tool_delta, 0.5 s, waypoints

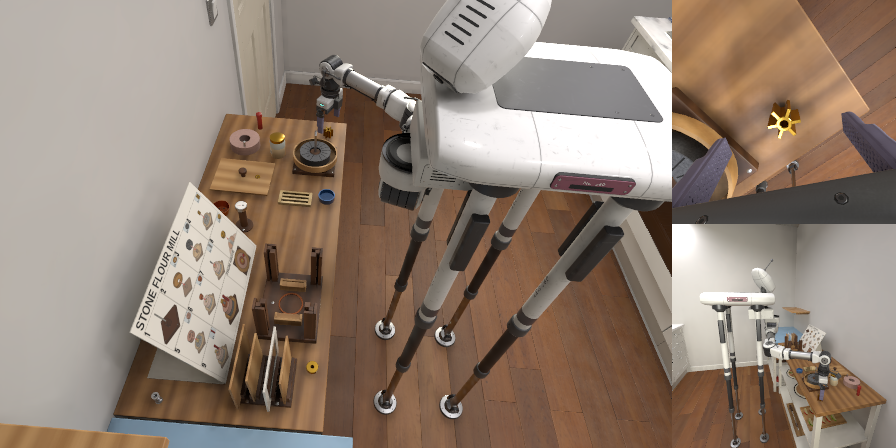R 25 1003 1322, 0 100 0, 50 0 87, 110. Base. Camera 1073, 4 77 63, 100 -5 0

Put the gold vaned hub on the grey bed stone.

R499500500500500500460 B500500500
